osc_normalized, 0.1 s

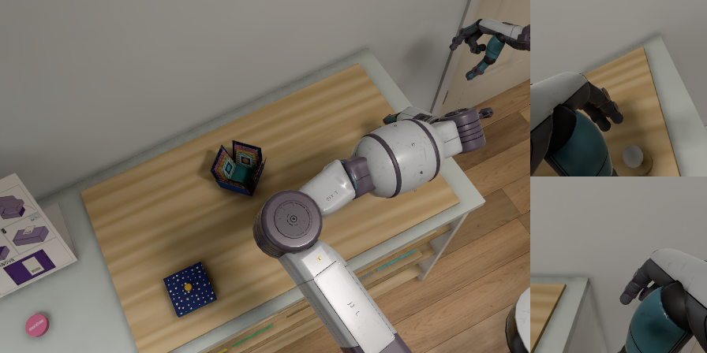R 930 -238 139, 1 57 -82, 100 -1 1, 54, tips 22 7 153, 21 109 155, 9 54 93. L 754 -20 101, 0 0 -100, -91 -42 0, 84, tips 21 -6 153, 33 -110 155, 9 -110 154. Base. Camera 169 435 1342, 44 -5 -90, -28 -96 -9

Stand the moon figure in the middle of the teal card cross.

[0.000, 0.000, 0.000, 0.000, 0.000, 0.000, 0.08, 0.000, 0.000, 0.000, 0.000, 0.000, 0.000, 0.000, 0.000, 0.000, 0.009, 0.000, -0.059, 0.007, -0.001, 0.000, -0.28, 0.000, -0.020, 0.000, 0.000, 0.022, 0.000, 0.000, 0.021, 0.000, 0.000, 0.000, 0.000]
